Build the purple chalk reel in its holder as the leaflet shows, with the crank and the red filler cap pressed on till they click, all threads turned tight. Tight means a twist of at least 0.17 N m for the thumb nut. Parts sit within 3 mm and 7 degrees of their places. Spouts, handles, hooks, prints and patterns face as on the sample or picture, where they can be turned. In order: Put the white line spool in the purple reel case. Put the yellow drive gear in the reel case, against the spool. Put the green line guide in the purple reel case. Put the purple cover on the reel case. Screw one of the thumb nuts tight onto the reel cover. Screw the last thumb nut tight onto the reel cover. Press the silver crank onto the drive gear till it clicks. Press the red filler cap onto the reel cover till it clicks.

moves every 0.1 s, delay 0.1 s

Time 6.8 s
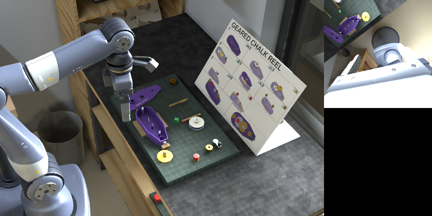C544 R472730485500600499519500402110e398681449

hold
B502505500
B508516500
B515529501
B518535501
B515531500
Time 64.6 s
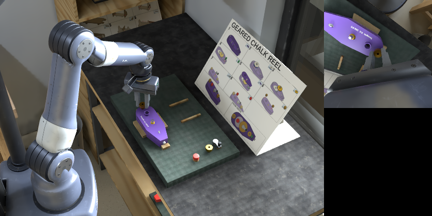C544 R482798554500600500408500540021e441688502

R500499499500502500500
hold
R500499499500496500510
R500499499500477500508
R500499499500456500500
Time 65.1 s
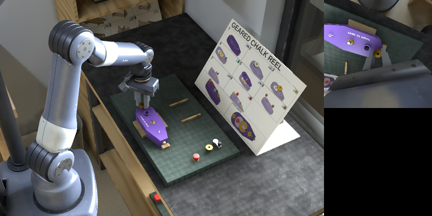C544 R482798554500600500408500539026e441688502

R500500499500446500500
R499500499500444500500
R499499499500444500500
R500499499500445500500
R500499499501445500500
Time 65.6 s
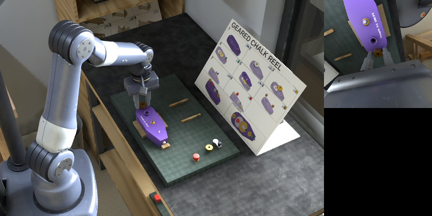C544 R482798554500600499418500443029e441688502

R500500498501445500500
R500500498500444500500
R500499499500444500500
R500499500500445500500
R500499499500445500500
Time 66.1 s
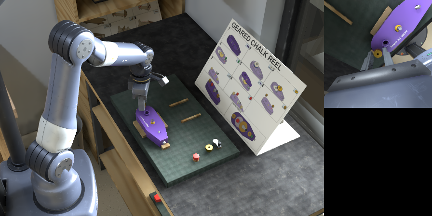C544 R482798554500600500508500400029e441688502

R499500499500445500500
R500500499500445500500
R500499499500444499500
R500499499500445499500
R499499499500444500500
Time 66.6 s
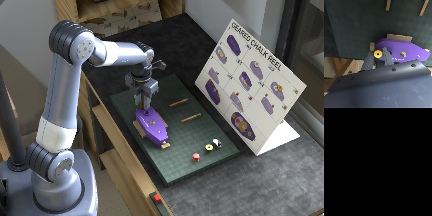C544 R482798554500600500590500456029e441688502

R500500499500444500500
R500500498500444500500
R500499498500445500500
R500499499500444500500
R500499499500445500500
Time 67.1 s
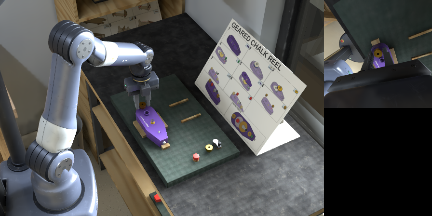C544 R482798554500600500583500555029e441688502

R499500499500444500500
R500499499500444500500
R500499499500445500500
R500499499501444500500
R500500499501444500500
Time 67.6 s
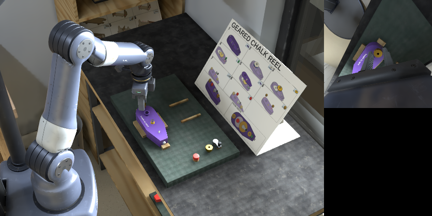C544 R482798554500600499494501600029e441688502

R500500499500452499487
R500499499500490499500
R499499499500532500500
R500499499500552500500
R500499499500555500500
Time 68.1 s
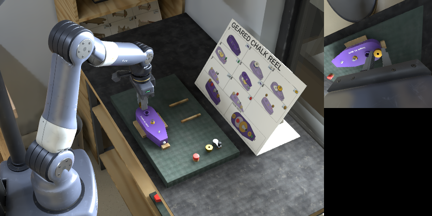C544 R482798554500600499477501597022e441688502

R500499499501556500500
R499499499501556500500
R499499499500556500500
R500499499500556501500
R500499499500556501500
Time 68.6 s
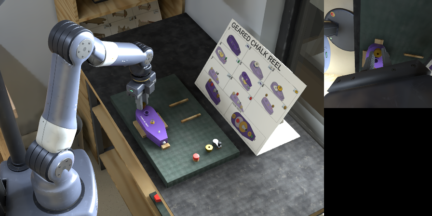C544 R482798554500600499565500576022e441688502

R500499499500556500500
R499499499500556500500
R500499499500556500500
R500499499500556500500
R500499499500556500500
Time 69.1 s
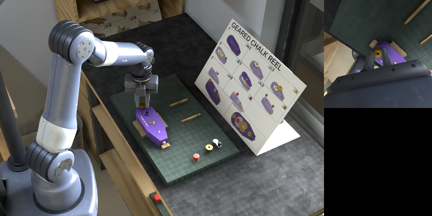C544 R482798554500600499596500471022e441688502

R500499499501555500500
R500499499500555500500
R500499499500556500500
R500499499500556500500
R500499499500555500500
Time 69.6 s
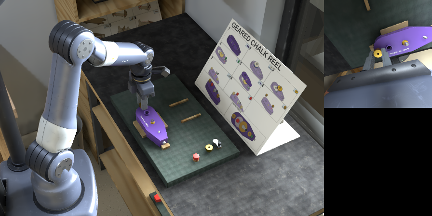C544 R482798554500600500524500403022e441688502

R500499499500556500500
R500499499500556500500
R500500498500556500500
R500500498500556500500
R500499499500556500500
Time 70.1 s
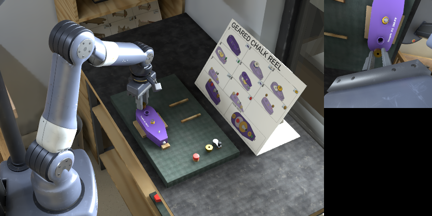C544 R482798554500600500428499430022e441688502

R500499499500555500500
R500499499500555500500
R499499499500556500500
R499499499500552500500
R500499499500532500500
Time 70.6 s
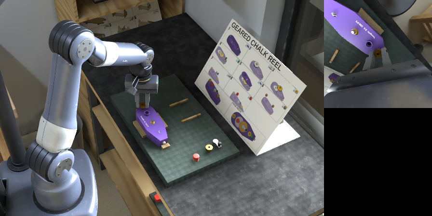C544 R482798554500600500403500526021e441688502

R500499499500512500500
hold
hold
R500499499500478500510
R500499499500456500508
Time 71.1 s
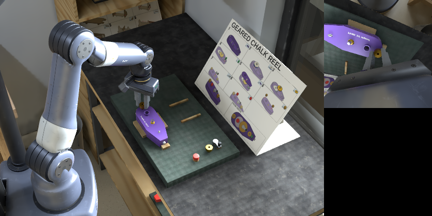C544 R482798554500600500409500541021e441688502

R500499499500447500500
R500500499500447500500
R500500499500448500500
R500499499500448500500
R499499499500447500500
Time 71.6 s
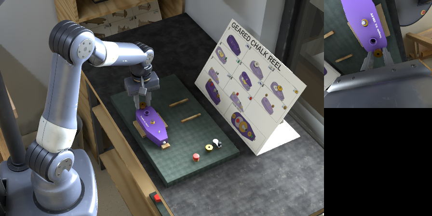C544 R482798554500600499415500447029e441688502

R499499499500447500500
R500500499500447500500
R500500499501446500500
R500499498501446500500
R500499498500447500500
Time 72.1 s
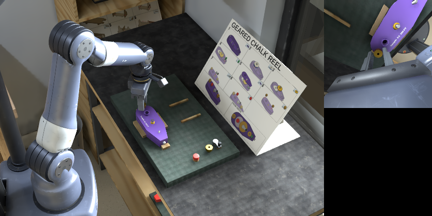C544 R482798554500600500498500400029e441688502

R500499499500447500500
R500500499500447500500
R500499499500447499500
R499499499500447499500
R499499499500447500500
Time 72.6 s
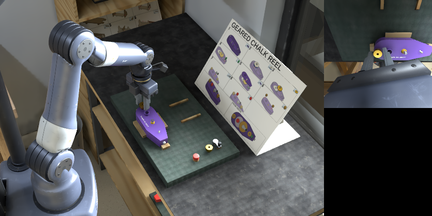C544 R482798554500600500583500444029e441688502

R500500499500447500500
R500500499500447500500
R500499499500454500487
R500499499500488500500
R500500499500526500500
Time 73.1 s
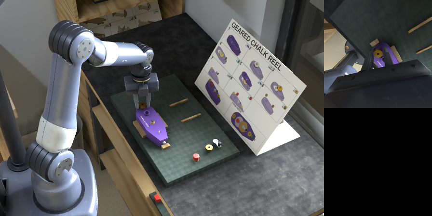C544 R482798554500600500596500527023e441688502

R500500499500544500500
R500500499500548500500
R500500499500548500500
R500500499500548500500
R500500499500548500500
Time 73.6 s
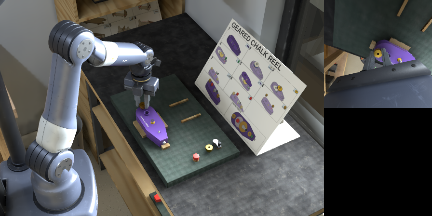C544 R482798554500600500586500449022e441688502

R500500499500547500500
R500500499500548500500
R500500499500548500500
R500500499500542500500
R500500499500536500500
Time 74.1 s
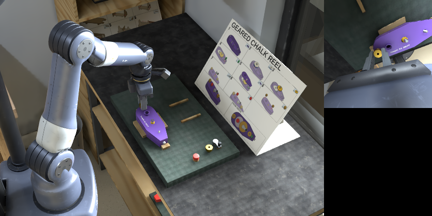C544 R482798554500600499515499401022e441688502

R500500499500533500500
R500500499500532500500
R500500499500532500500
R500500499501532500500
R500500499501532500500
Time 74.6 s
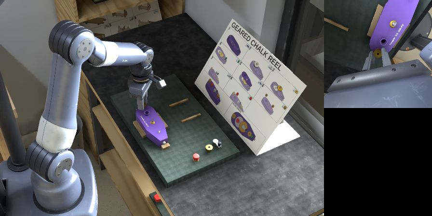C544 R482798554500600499455499411022e441688502

R500500499500532500500
R500500499500532500500
R500500499500532500500
R500500499500533500500
R500500499500532500500
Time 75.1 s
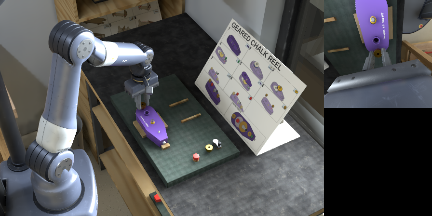C544 R482798554500600500415500447022e441688502

R500500499500533500500
R500500499500531500500
R500499499500497500500
R500499499500484500504
hold
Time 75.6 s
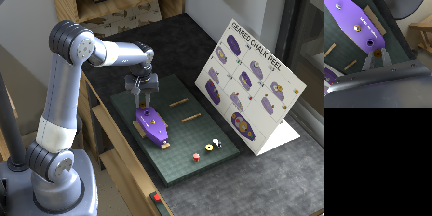C544 R482798554500600499402500479023e441688502

hold
hold
R500499499500504500500
R500499499500507500500
R500500499500505500500
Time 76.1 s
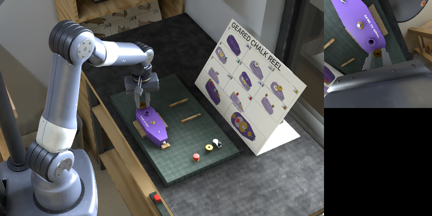C544 R482798554500600499402500482023e441688502

hold
hold
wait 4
R500500499501505500500
R500500499501508500500
R500500499500506500500
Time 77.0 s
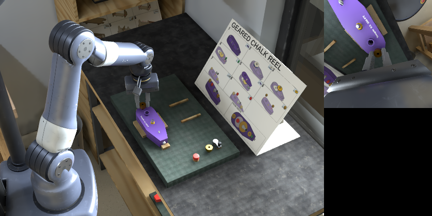C544 R482798554500600500401500487023e441688502

hold
hold
R500500499500505500500
R500500499500508500500
hold
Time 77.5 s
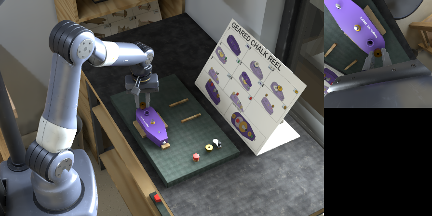C544 R482798554500600499400500493023e441688502

R500500499500502500500
hold
hold
R500500499501505500500
R500500499501508500500
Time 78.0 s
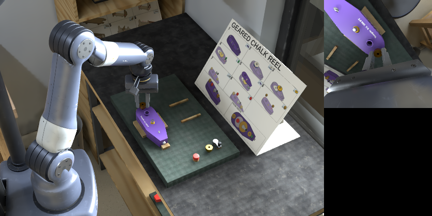C544 R482798554500600499400500498023e441688502

hold
R500500499500502500500
hold
hold
R500500499500504500500
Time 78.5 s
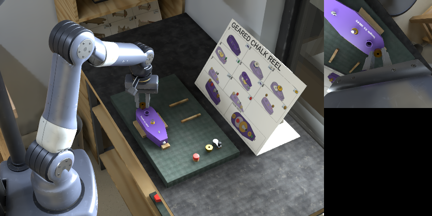C544 R482798554500600500400500505023e441688502

R500500499500507500500
R500500499500506500500
hold
hold
R500500499500504500500
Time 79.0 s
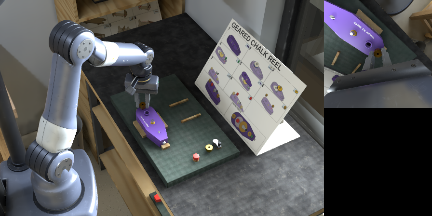C544 R482798554500600500401500512023e441688502

R500500499500507500500
R500500499500505500500
hold
R500500499500500500504
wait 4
R500500499500504500500
